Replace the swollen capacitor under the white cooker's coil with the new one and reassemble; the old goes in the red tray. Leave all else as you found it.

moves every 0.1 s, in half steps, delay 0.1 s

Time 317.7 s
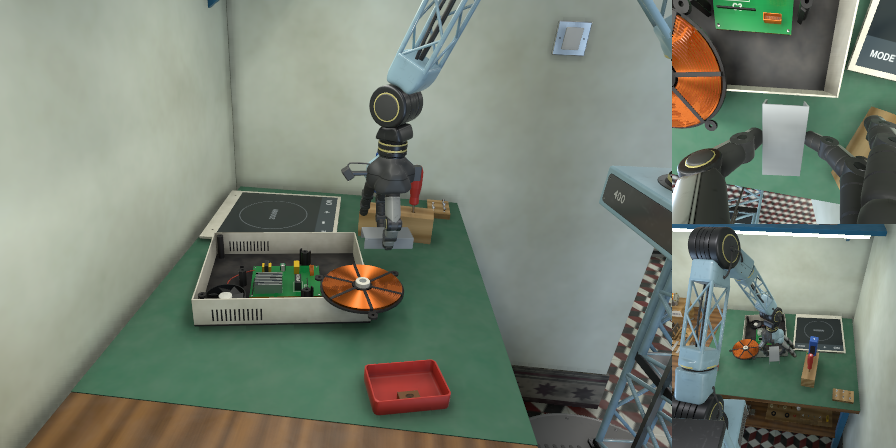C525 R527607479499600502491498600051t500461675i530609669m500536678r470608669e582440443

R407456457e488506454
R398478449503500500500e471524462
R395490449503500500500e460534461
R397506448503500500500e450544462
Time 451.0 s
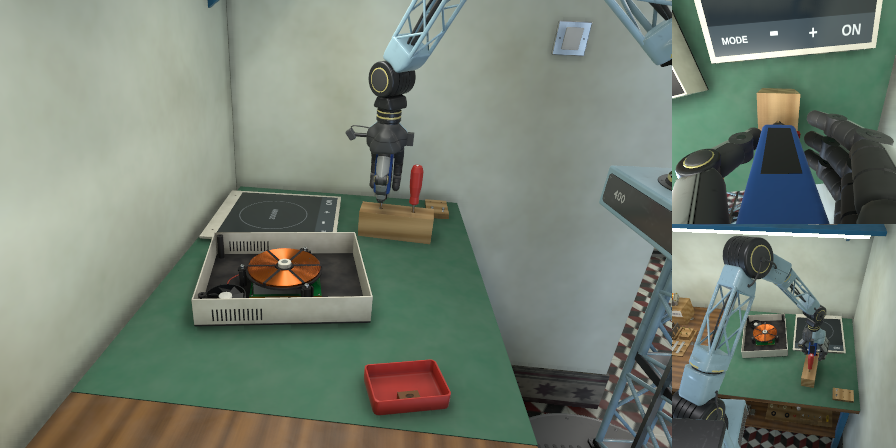C525 R534607534501600506521494598053t500461675i530538678m500537678r470537678e581450472

Rt500498501i500501500r500501500
R497498500t500497501
R492490497501500499500t500499501
R486482494
R486482494501500499500
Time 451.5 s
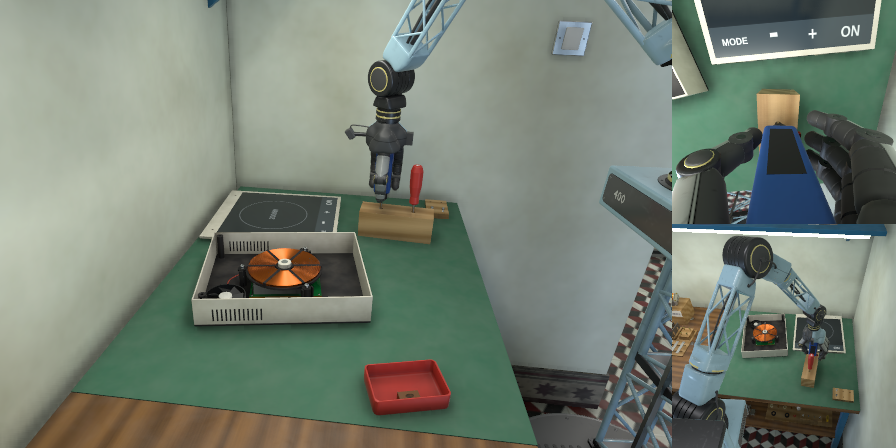C525 R533606534501600507521493598056t500459676i530539678m500539678r470538678e581449470

R490486495501502499500
R493492498
hold
hold
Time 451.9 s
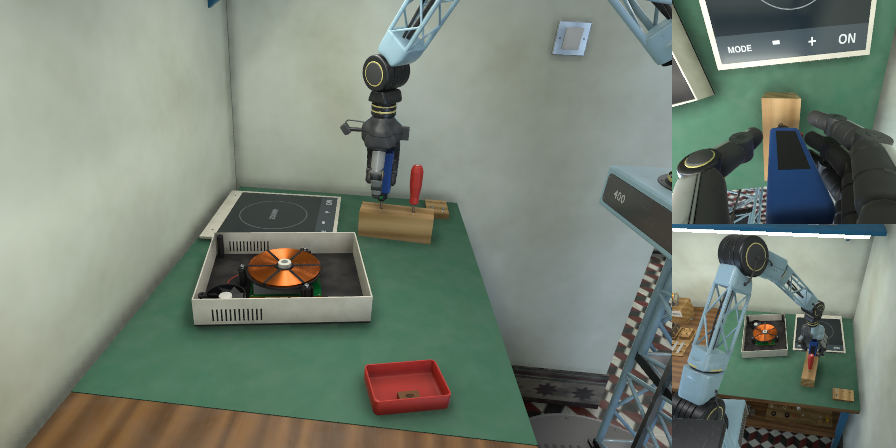C525 R531603533502600507522492597056t500459676i530539678m500539678r470538678e580449468

hold
hold
Rt500502499i500499500m500499500r500499500
Rt500506499i500495500m500495500r500495500
Rt500509500i500492500m500492500r500492500
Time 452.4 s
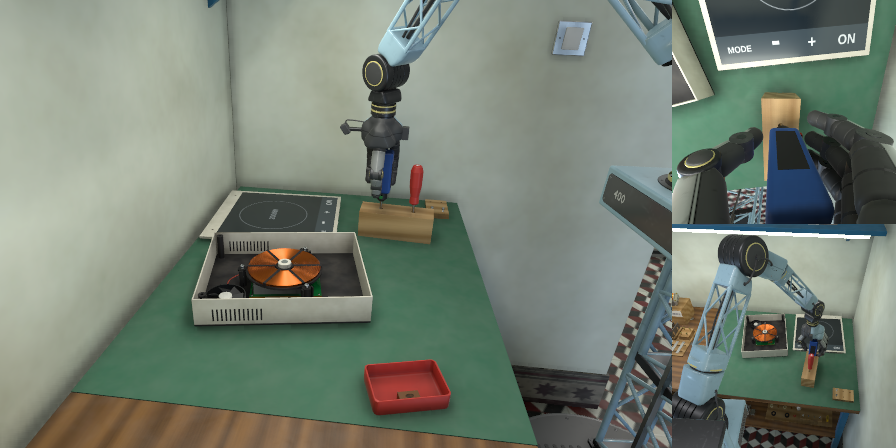C525 R531603533502600507522493597053t500461676i530538678m500537678r470537678e580449468

Rt500511500i500489500m500489500r500489500
Rt500511500i500489500m500489500r500489500
Rt500511500i500489500m500488500r500501500
Rt500509497i500498499m500496499r500497499
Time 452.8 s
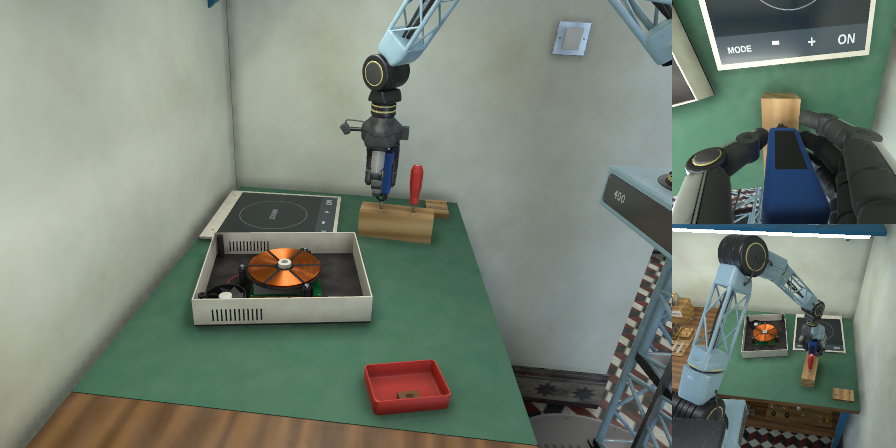C525 R531603533502600507522492597038t500469677i530525678m500529679r470529678e580449468

Rt500520492i500495497m500491496r500491497
Rt500528488i500492496m500484494r500483495
Rt500526489
Rt500527489i500492498m500479494r500481495
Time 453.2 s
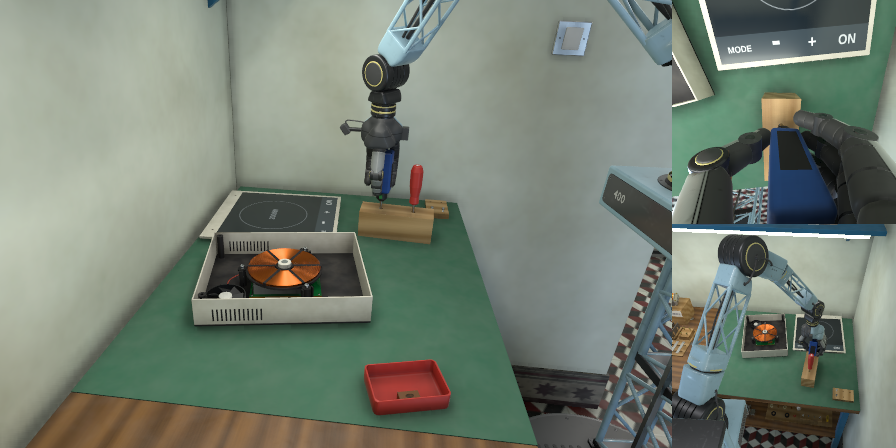C525 R531603533502600507522492597036t500472675i530517674m500531678r470530678e580449468

Ri500496499
hold
hold
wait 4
R501468501
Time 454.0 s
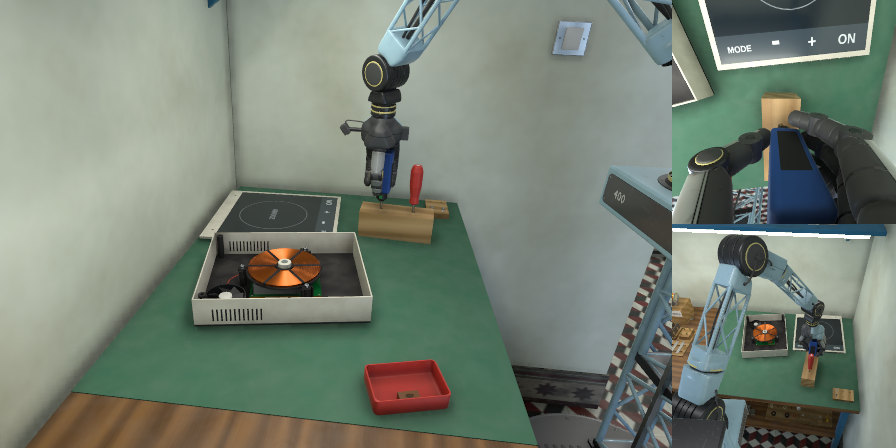C525 R531603533502600507522492597036t500472675i530514673m500531678r470530678e580449468

R501438501
R500410500
R497400497
R489416488
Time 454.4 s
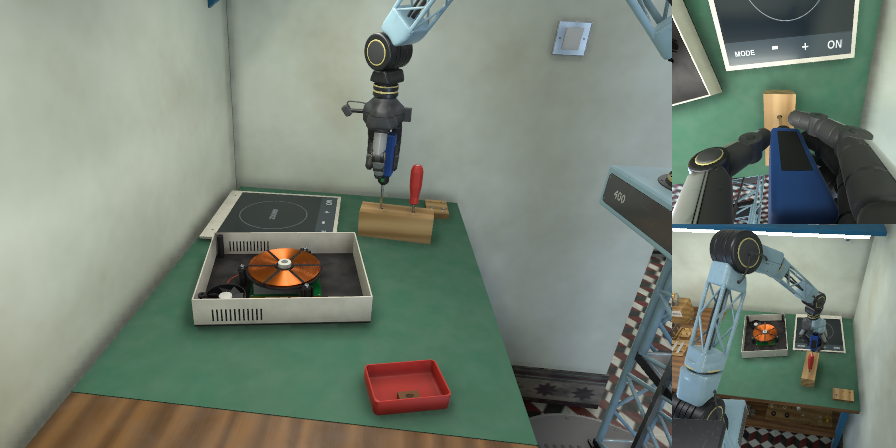C525 R530584533501600507522492597036t500472675i530514673m500531678r470530678e588441463

R479442473501498499500
R459474451
R439496429
R428506417
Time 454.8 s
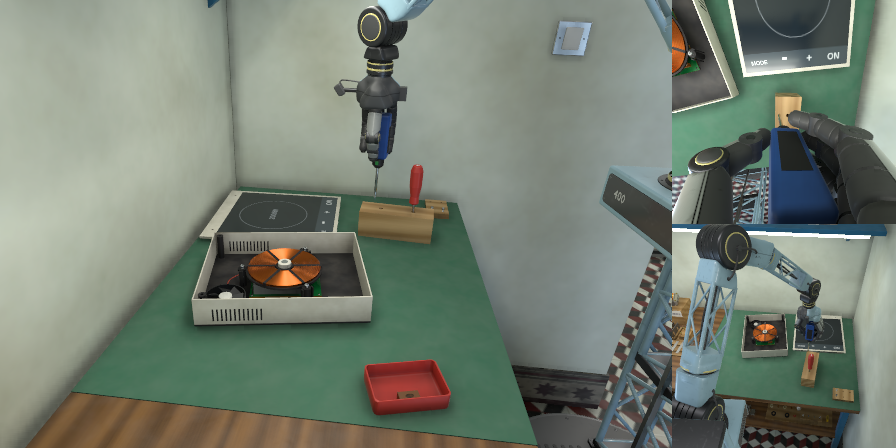C525 R520580521502600508521492597036t500472675i530514673m500531678r470530678e588439455

R422508411
R423510408
R421510410
R421512410
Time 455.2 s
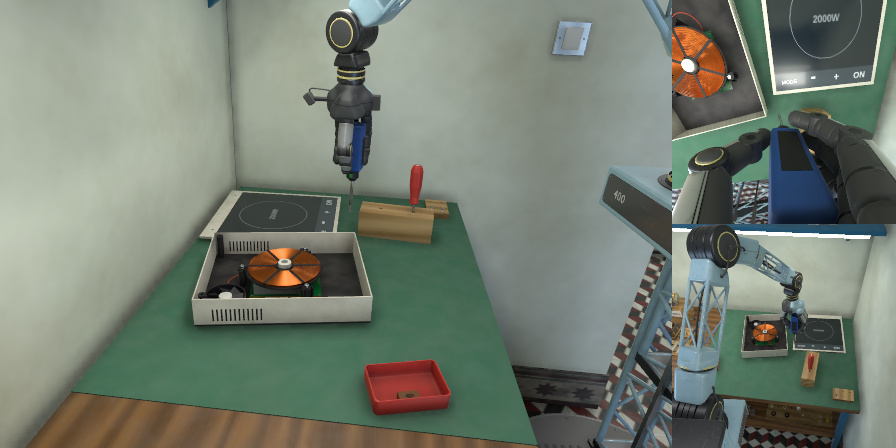C525 R505582504502600508521492597036t500472675i530514673m500531678r470530678e580443446

R424514410501500501500
R432516419
R441516432
R456514451
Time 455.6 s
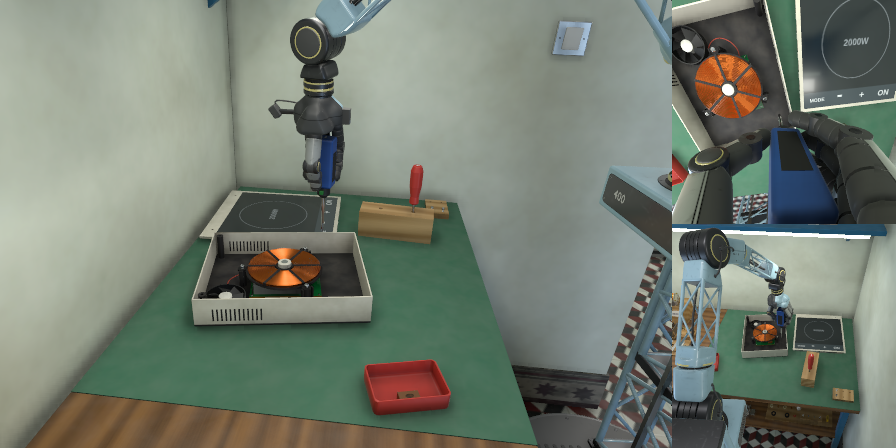C525 R490586486502600509521491597036t500472675i530514673m500531678r470530678e572449437

R471510464
R487504482500500500500e494508500
hold
hold
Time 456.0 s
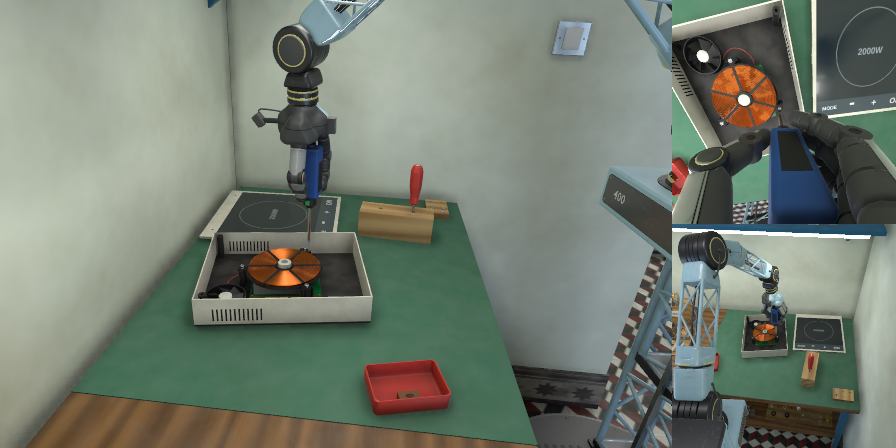C525 R486587481502600509521491597036t500472675i530514673m500531678r470530678e570451436

hold
hold
hold
R491502502501500499500
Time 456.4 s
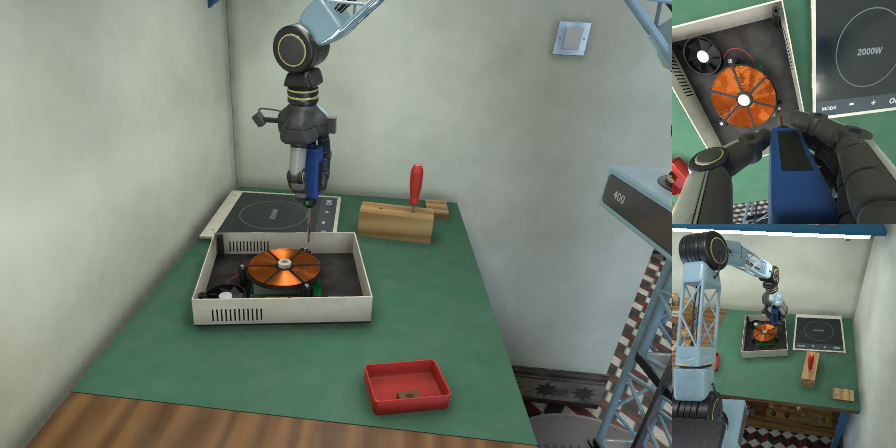C525 R486587481502600509521491597036t500472675i530514673m500531678r470530678e570451436

R483504505502500496500
R486504502t500526490r500481494
R494504503
R503506500
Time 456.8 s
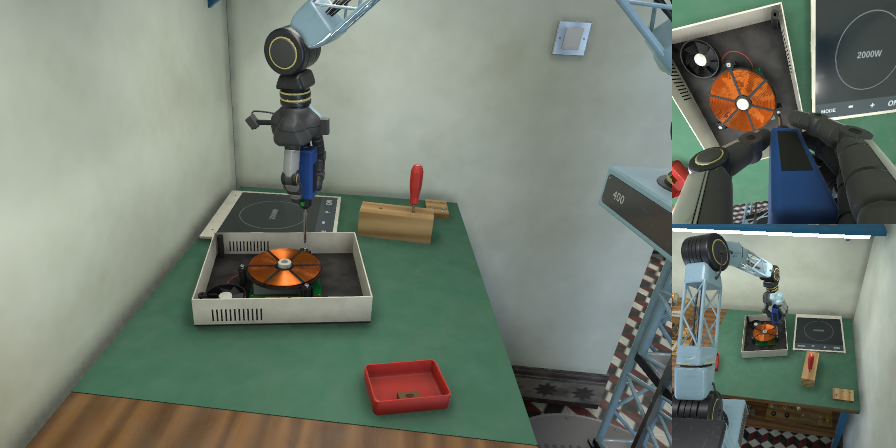C525 R483589482504599509521490597036t500472675i530514673m500531678r470530678e567454436

R501512499
R500512500
R500510500
R500508500
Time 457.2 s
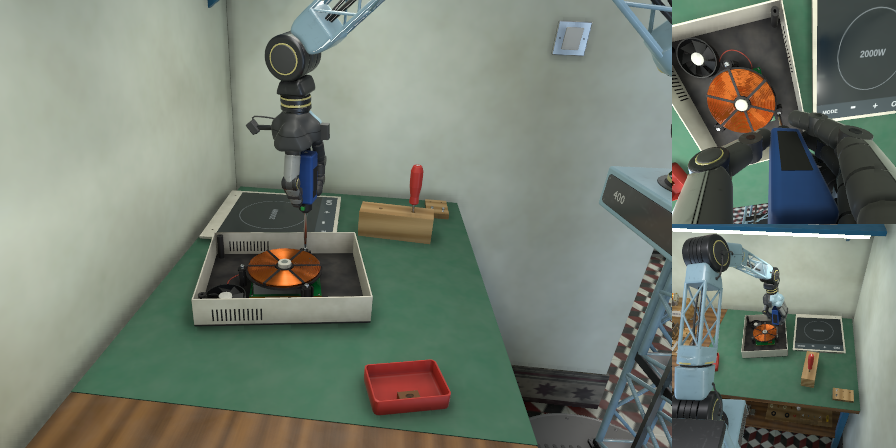C525 R483591482504600509521490597036t500472675i530514673m500531678r470530678e566455436

R500508500
R500510500
R503514500
R503514500
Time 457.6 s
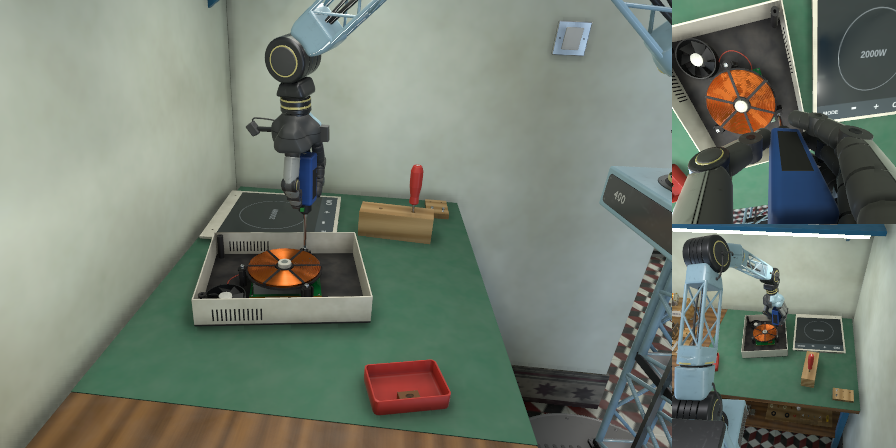C525 R483592482503600509521490597036t500473675i530514673m500532678r470530678e566455436

hold
hold
hold
R501514499
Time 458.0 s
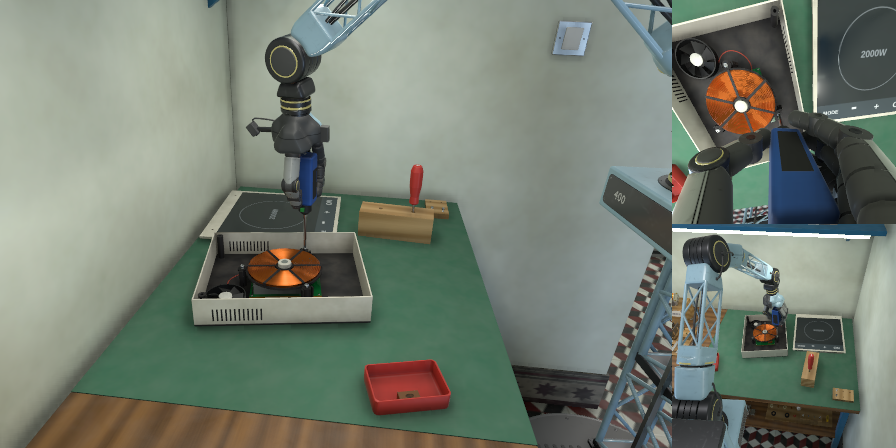C525 R483592482503600509521490597036t500473675i530514673m500532678r470530678e566455436

hold
hold
R503516500
hold
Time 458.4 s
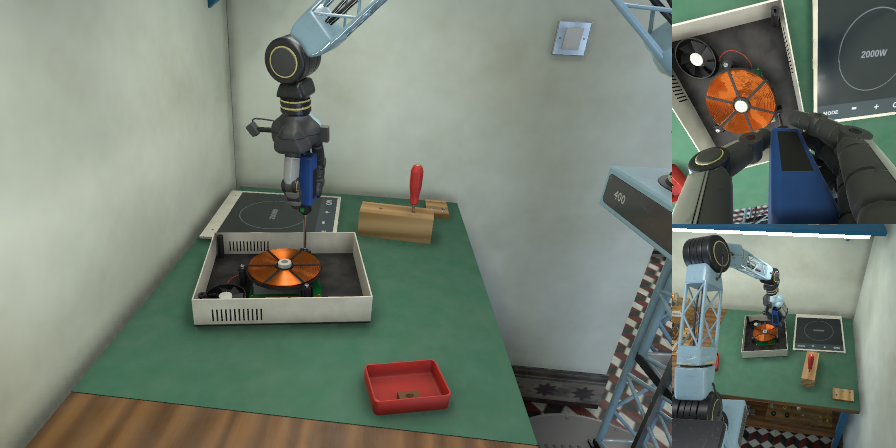C525 R483592482503599509521490597036t500473675i530514673m500532678r470530678e566455436

hold
Rt500525490m500478493
hold
hold
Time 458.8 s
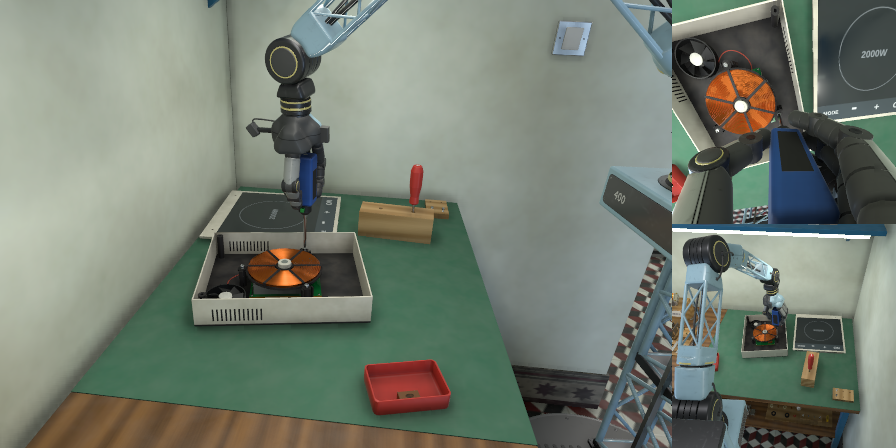C525 R483592482503600509521490597036t500473675i530514673m500532678r470530678e566456436

hold
hold
R501516499
hold
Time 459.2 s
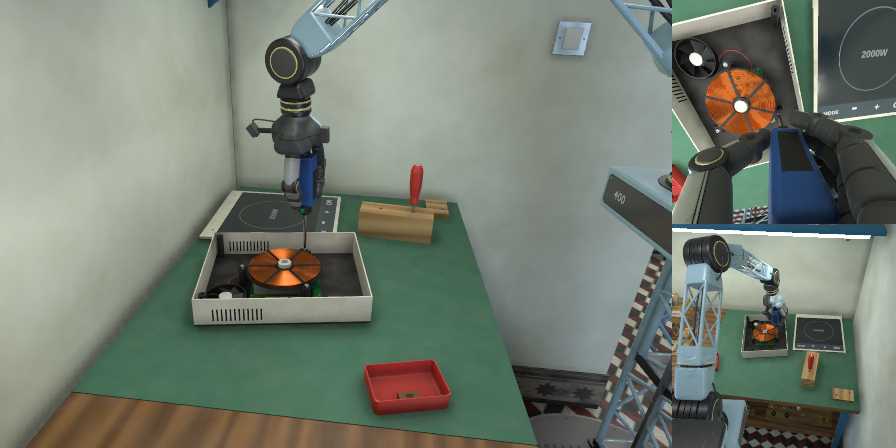C525 R483593482503600509521490597036t500473675i530514673m500532678r470530678e566456436

hold
hold
hold
R503514500
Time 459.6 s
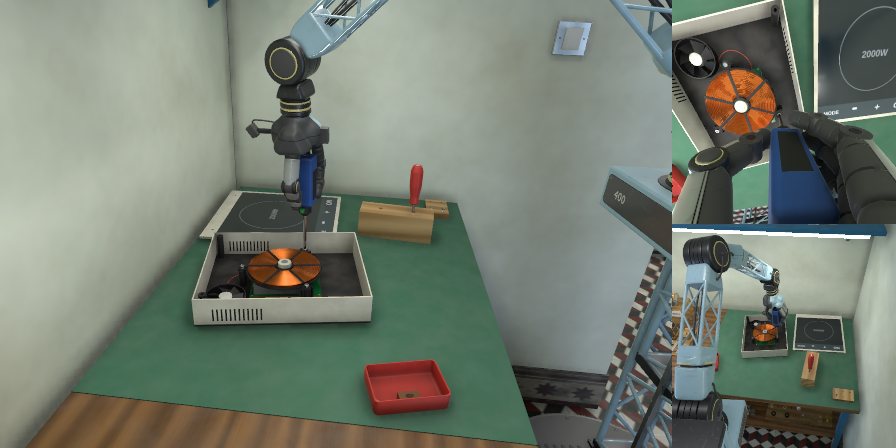C525 R483593482503599510521490597036t500473675i530514673m500532678r470530678e566456436

R503516500
hold
hold
Rt500524491r500480494
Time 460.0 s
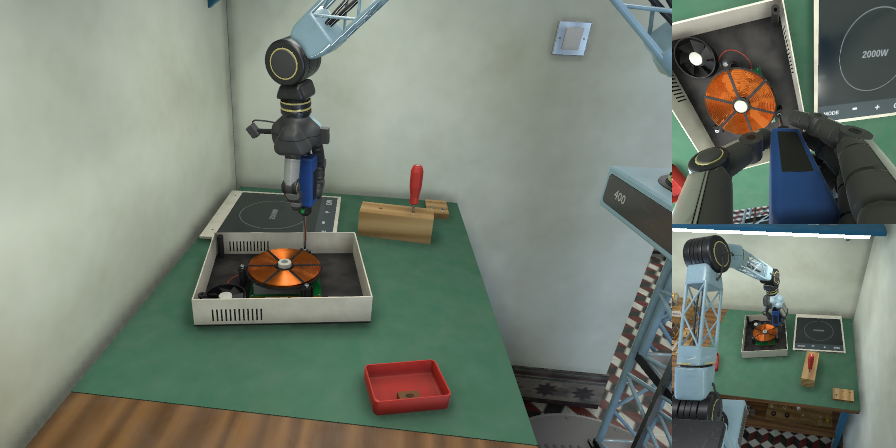C525 R483593482503600509520490597036t500473675i530514673m500532678r470531678e566456436

hold
hold
hold
hold
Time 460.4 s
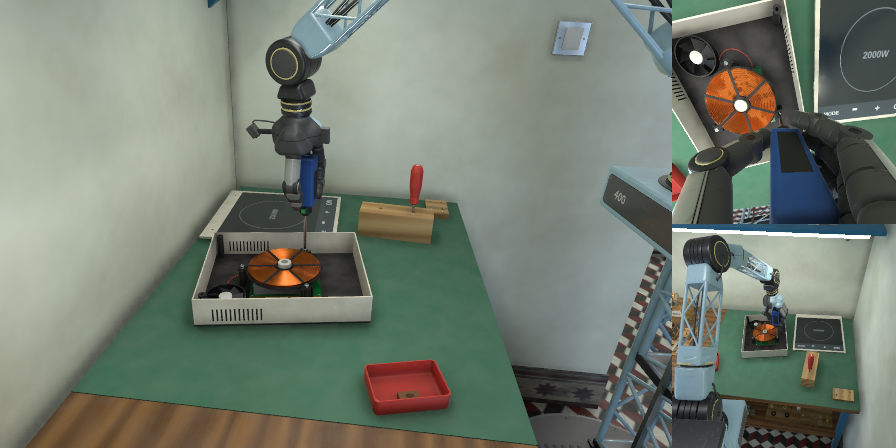C525 R483593482503600509519490598036t500473675i530514673m500532678r470531678e566456436

hold
hold
hold
hold
R501516501
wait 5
R501510501
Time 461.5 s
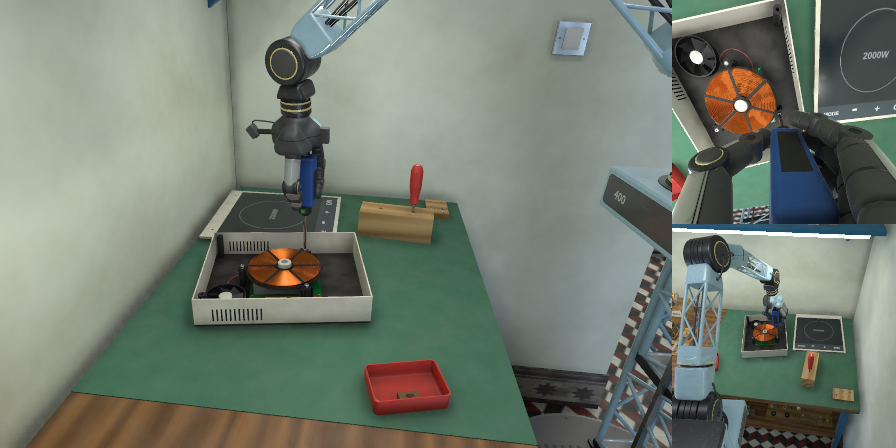C525 R483593482503600509519490598036t500473675i530514673m500532678r470531678e566456436

R501504501
R501500499503500500500
R501500499503496500500
R501496499500498500500
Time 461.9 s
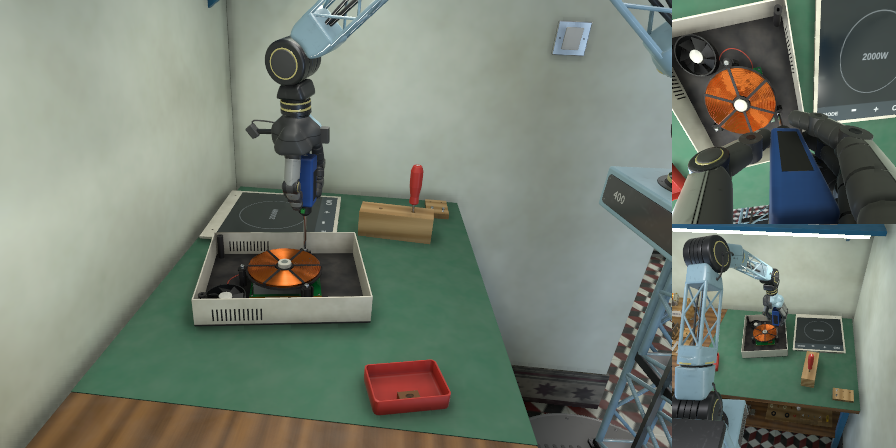C525 R483593482503599510517489598036t500473675i530514673m500531678r470530678e566455436

R501492501
R501482501
R500474500
R500474500
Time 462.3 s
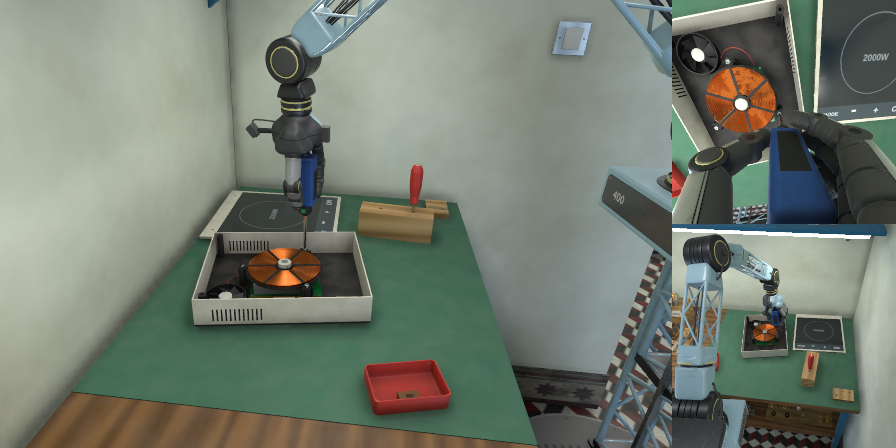C525 R483591481503600509517490598036t500472675i530514673m500531678r470530678e567454436

hold
hold
hold
R501496501
R501504501
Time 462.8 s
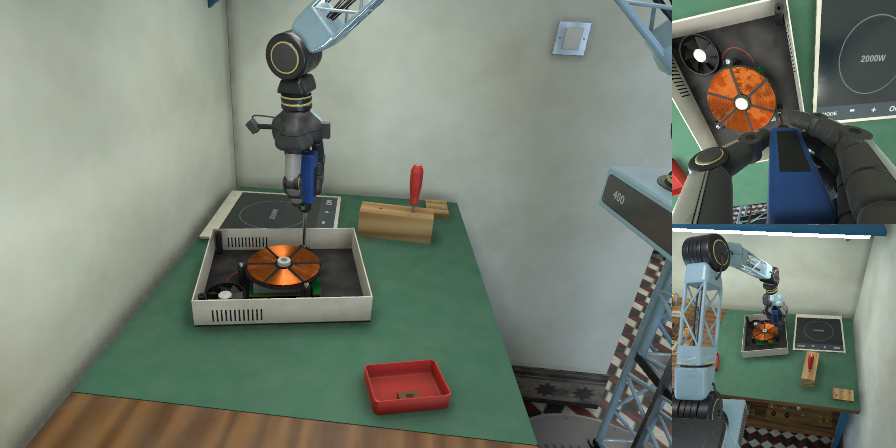C525 R483590481503600509517490598036t500472675i530514673m500531678r470530678e567454436

R501508501
R500506500
R501494499
hold
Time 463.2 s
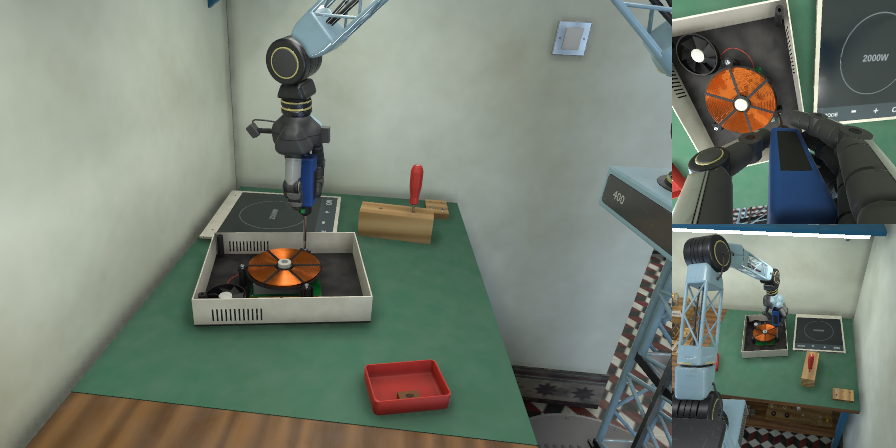C525 R483593482503600509517490598036t500472675i530514673m500531678r470530678e566455436

hold
hold
hold
R501494499
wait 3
R501494499501500499500
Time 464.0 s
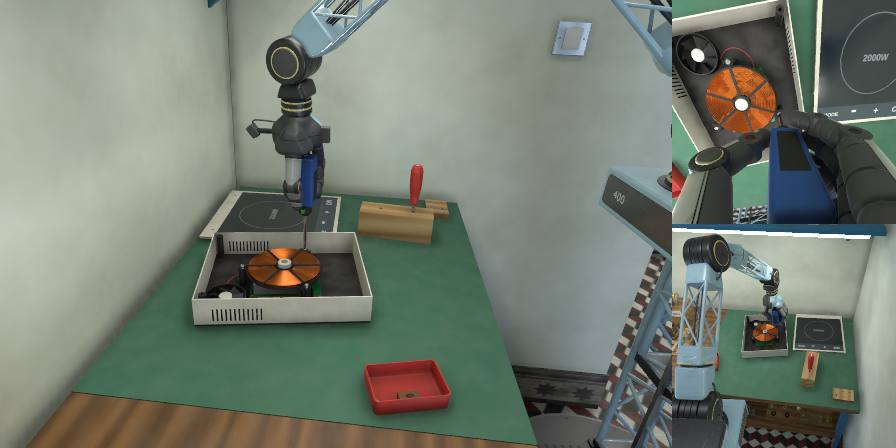C525 R483593482503599510517490598036t500472675i530514673m500531678r470530678e566455436

R501494499501496499500
R501494499501492499500
R501492499500492500500
R500490500
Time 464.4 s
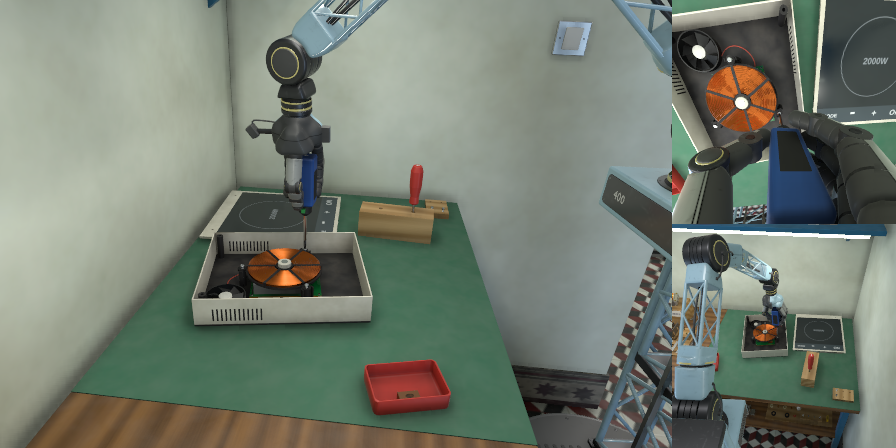C525 R483592481503599510512490599036t500472675i530514673m500531678r470529678e567454436

R500484500
R500478500
hold
R503498500
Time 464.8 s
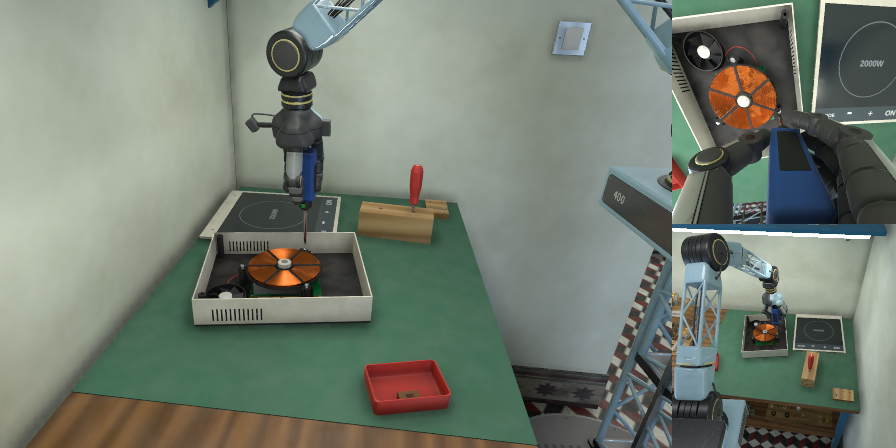C525 R483589481502599510512490599036t500472675i530514673m500531678r470529678e568453436

hold
hold
R500488500
R496480498
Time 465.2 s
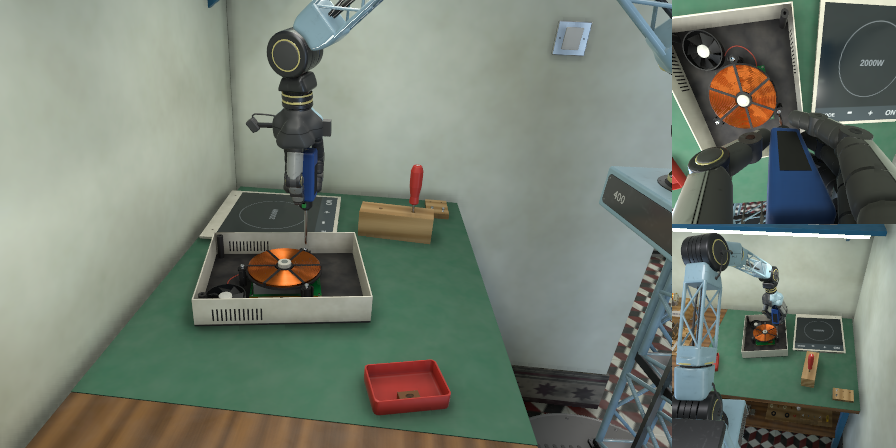C525 R484589481503599510512490599036t500472675i530514673m500531678r470529678e568453436

R481482488500504500500
R463488474500506500500
R444492459501508499500
R430492450500508500500
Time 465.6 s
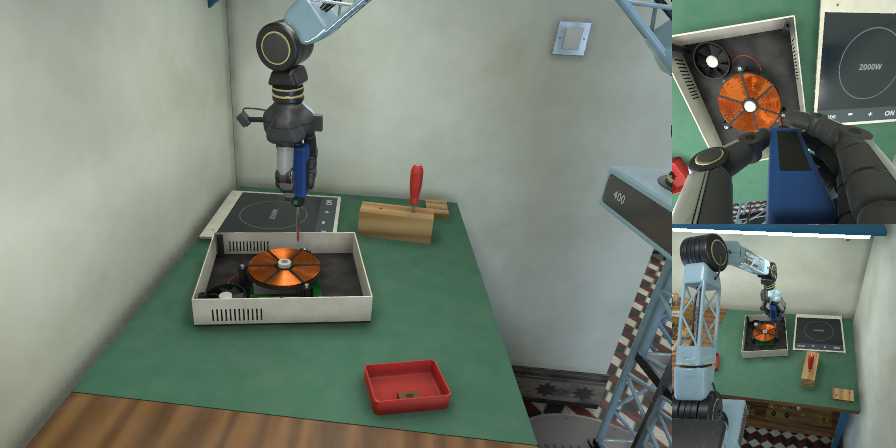C525 R474586475503599510517489598036t500472675i530514673m500531678r470529678e565456433

R424496445500508500500
R425500447500506500500
R435504451500504500500
R447506459
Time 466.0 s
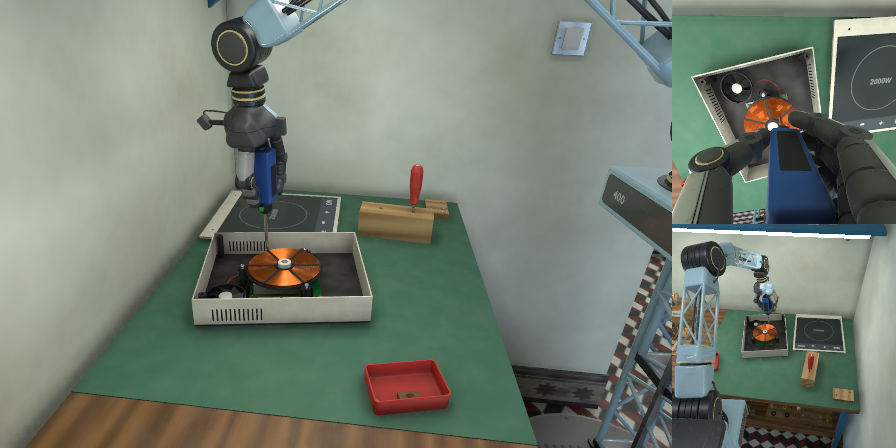C525 R460586465504599510521489597036t500472675i530514673m500531678r470529678e557466428

R462506470
R474506477
R488502489500502503500
R497498497
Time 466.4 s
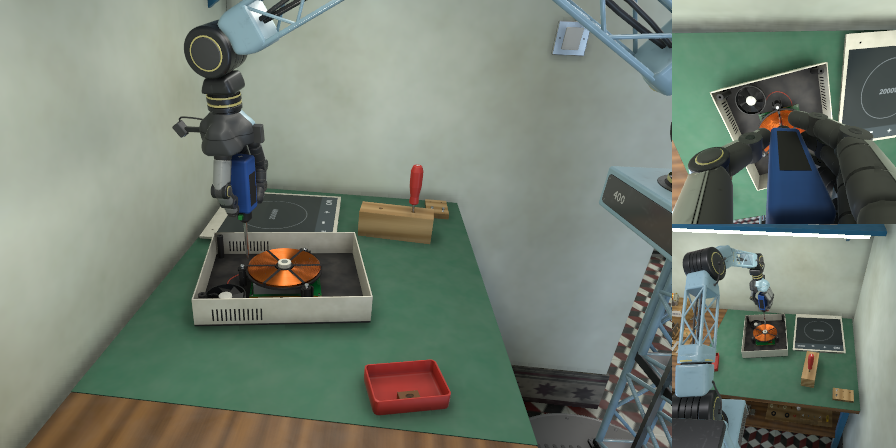C525 R454588459504599510521489597036t500472675i530514673m500531678r470529678e554472426

hold
hold
R491500502497498500500
R486504505
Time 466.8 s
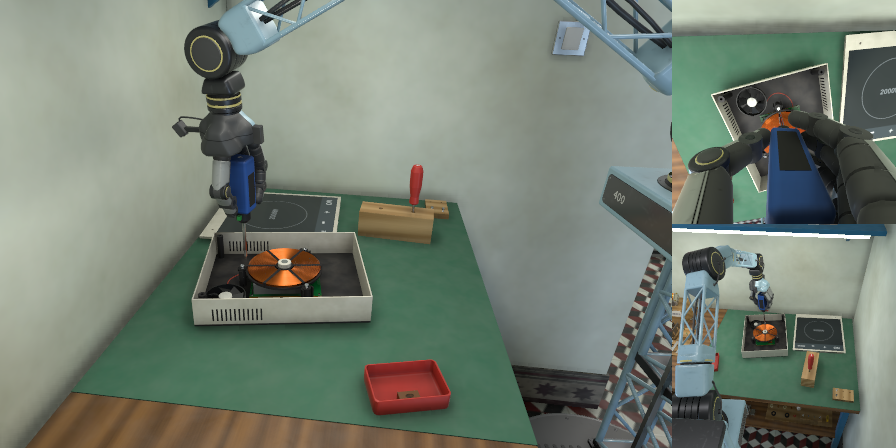C525 R453588459503600509521490597036t500472675i530514673m500531678r470529678e554472427

R490506507497500500500
R497504500
R501502499
R501506499
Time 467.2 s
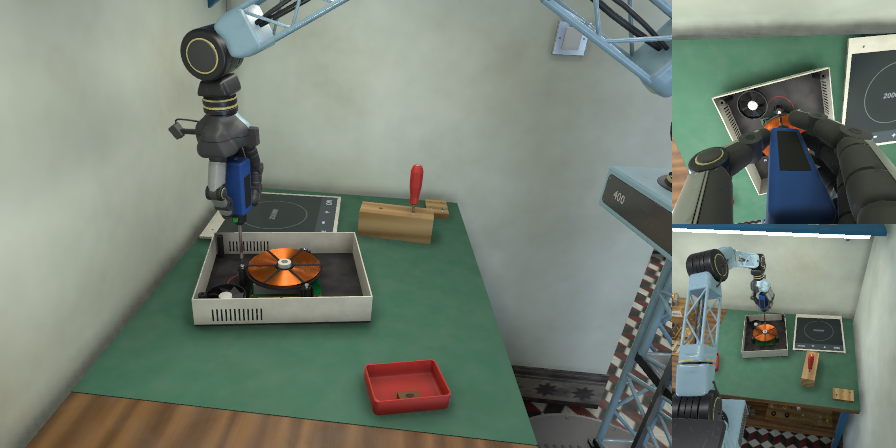C525 R452589460503600508521492597036t500472675i530514673m500531678r470529678e552474428

R500508500
R500508500
R500508500
R500510500
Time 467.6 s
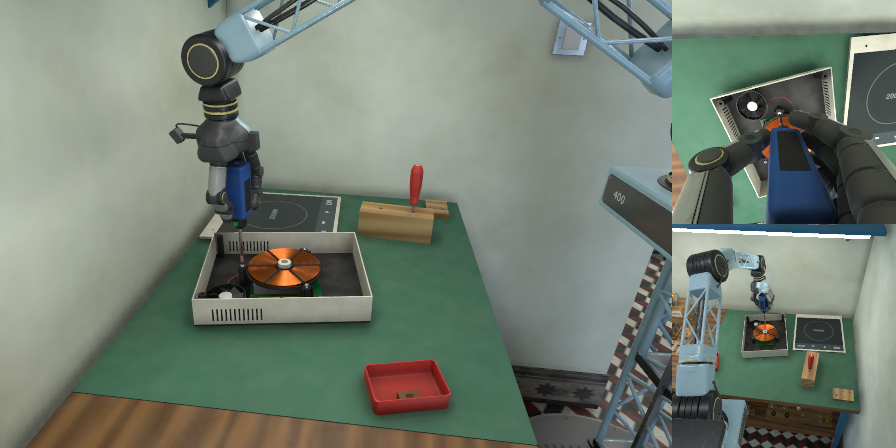C525 R452592460503600508521492597036t500472675i530514673m500531678r470529678e552475428

R500508500
R503512500
hold
hold
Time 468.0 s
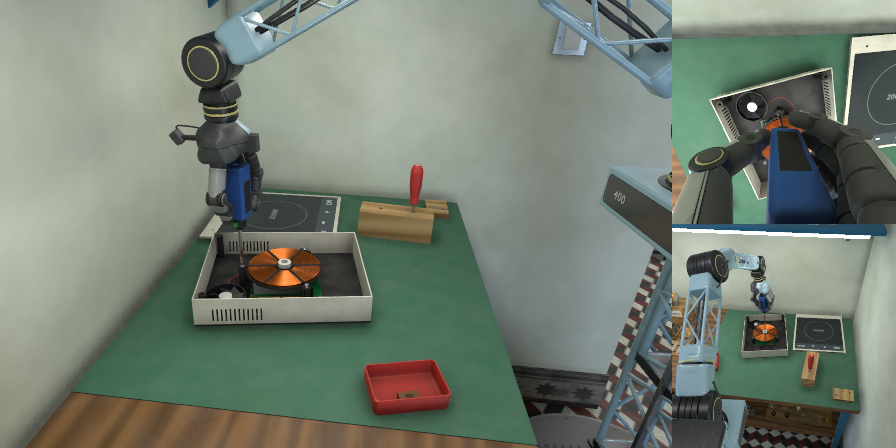C525 R452592460503600508521491597036t500472675i530514673m500531678r470529678e552475428

hold
hold
hold
R500512500
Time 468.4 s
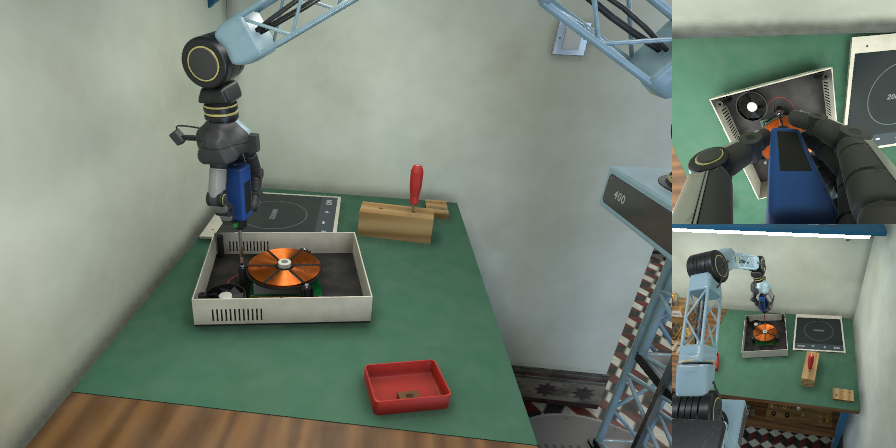C525 R452592460503600508521491597036t500472675i530514673m500531678r470529678e552475428

R500514500t500524492m500478493r500480494
R503516500
R503516500
hold
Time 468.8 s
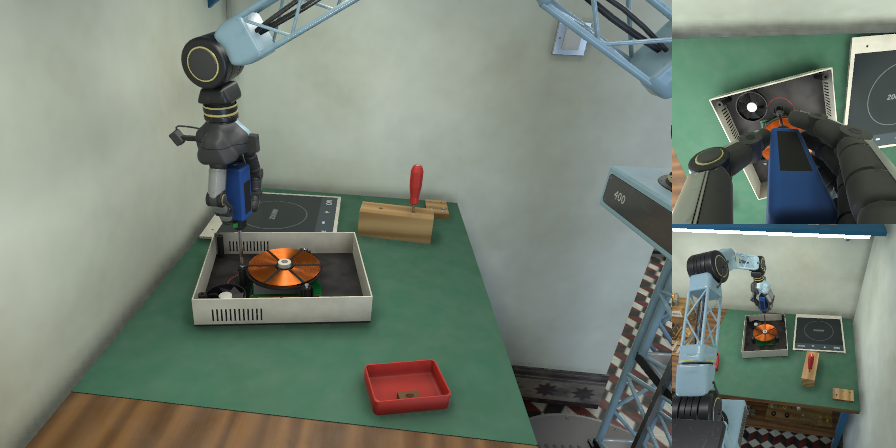C525 R452592460503600508521492597036t500472675i530514673m500531678r470529678e551475428

hold
R503516500
hold
R503516500
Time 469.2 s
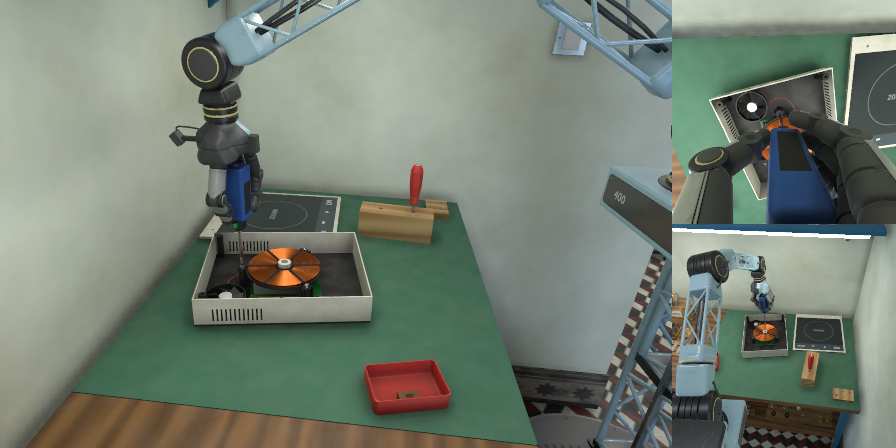C525 R452592460503600508521492597036t500472675i530514673m500531678r470529678e551475428

hold
R503518500
hold
R501516499
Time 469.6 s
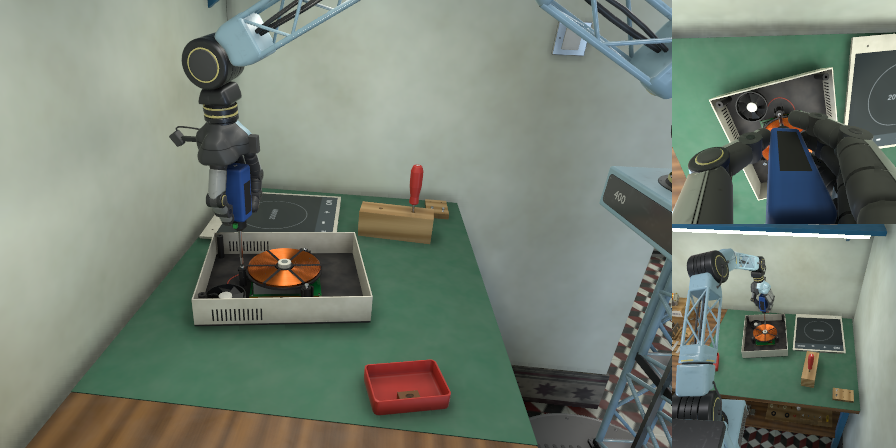C525 R452592460503600508521492597036t500472675i530514673m500531678r470529678e551475428

hold
R503516500
R503516500
hold
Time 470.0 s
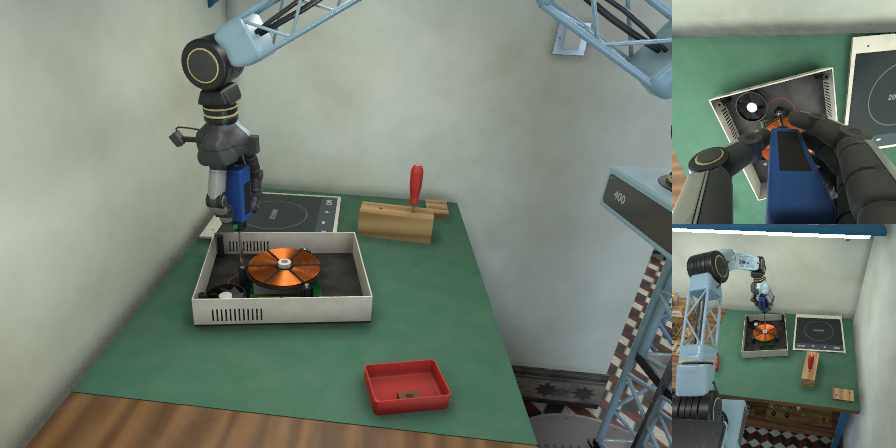C525 R452593460503600508521491597036t500472675i530514673m500531678r470529678e551475428

R503518500
Rt500528488m500482495r500483495
hold
hold
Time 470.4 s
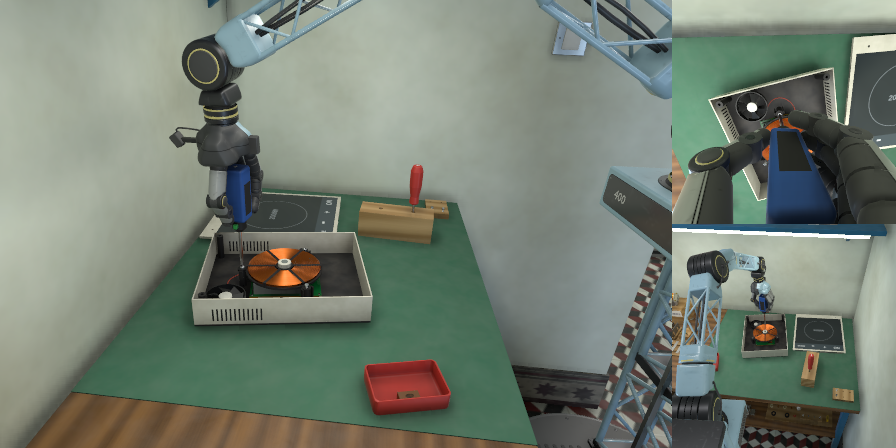C525 R452593460503600508520492598036t500473675i530514673m500532678r470531678e551476428

hold
hold
Rt500525490m500480495r500479495
hold
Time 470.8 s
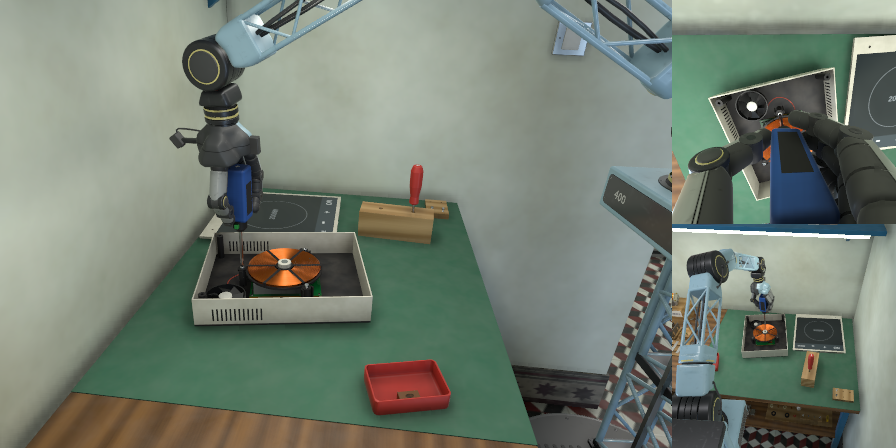C525 R452593460503600508519491598036t500473674i530514673m500532678r470532678e551475428

hold
R499510501
R500504500
R500500500500500500500
R500500500500494500500
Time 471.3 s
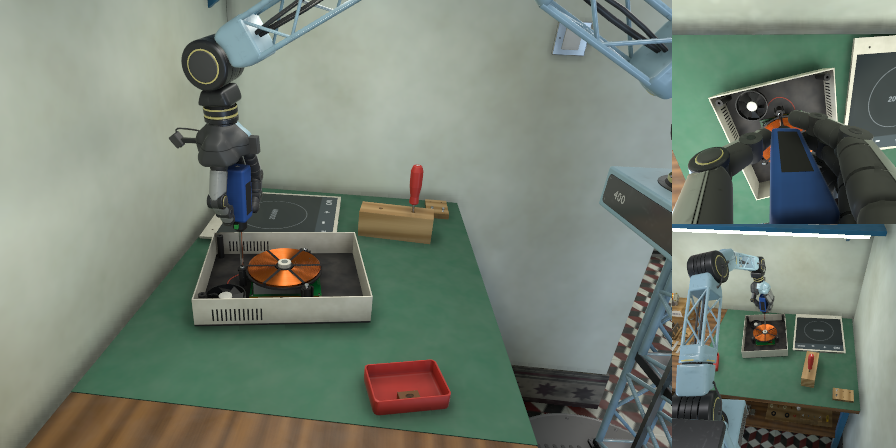C525 R452593460503600508518491598036t500473675i530514673m500532678r470531678e551475428

R500498500500496500500
R500494500500500500500
R500486500
R500476500
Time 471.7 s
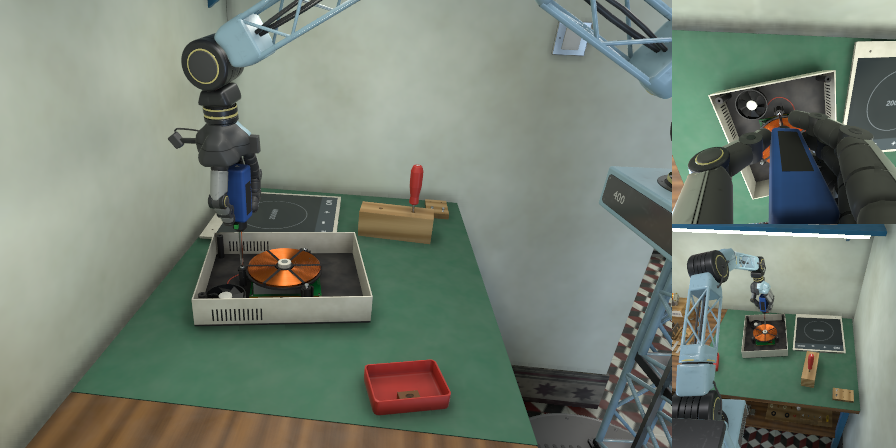C525 R452593460503600508515491598036t500473675i530514673m500532678r470530678e552475428

R500472500
hold
hold
hold
